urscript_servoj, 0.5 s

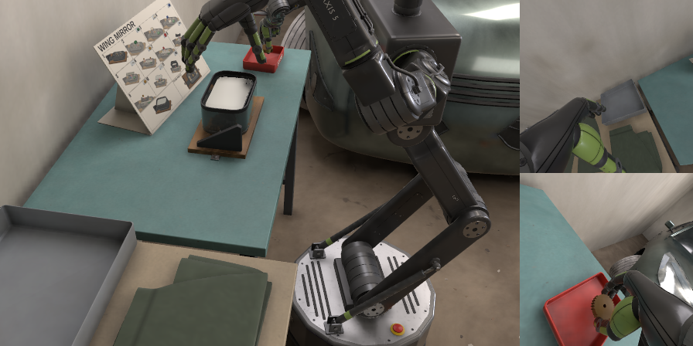R joints 105 104 -123 113 -138 81 -77, 288 -599 882, -1 1 -100, 10 -99 -1, 41, tips 15 19 124, 24 75 125, 6 75 125, -10 42 56, -22 42 51. L joints 126 54 -68 74 83 -110 19, 459 380 1353, 0 0 -100, -100 0 0, 96, tips 15 12 123, 21 -106 124, 4 -106 125, -13 -107 122, -28 -104 102. Torso joints 427. Base. Camera 480 1217 1791, -7 -77 -63, -100 9 1
servoj([1.8347, 1.8219, -2.1417, 1.9672, -2.4034, 1.4171, -1.3466]) # right
rq_move(147) # right
set_thumb([0.015, 0.019, 0.124]) # right
set_index([0.024, 0.075, 0.125]) # right
set_middle([0.006, 0.075, 0.125]) # right
set_ring([-0.010, 0.042, 0.056]) # right
set_little([-0.022, 0.042, 0.051]) # right
servoj([2.2004, 0.9444, -1.1932, 1.2903, 1.4569, -1.9185, 0.3251]) # left
rq_move(0) # left
set_thumb([0.015, 0.012, 0.123]) # left
set_index([0.021, -0.106, 0.124]) # left
set_middle([0.004, -0.106, 0.125]) # left
set_ring([-0.013, -0.107, 0.122]) # left
set_little([-0.028, -0.104, 0.102]) # left
set_torso([0.427])
set_base([0.000, 0.000, 0.0000])

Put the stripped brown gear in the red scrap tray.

servoj([1.8214, 1.7881, -2.1686, 1.9522, -2.4056, 1.3957, -1.3058]) # right
rq_move(187) # right
set_thumb([0.017, 0.045, 0.118]) # right
set_index([0.022, 0.061, 0.122]) # right
set_middle([0.006, 0.063, 0.121]) # right
set_ring([-0.011, 0.043, 0.056]) # right
set_base([0.000, 0.000, 0.0001])
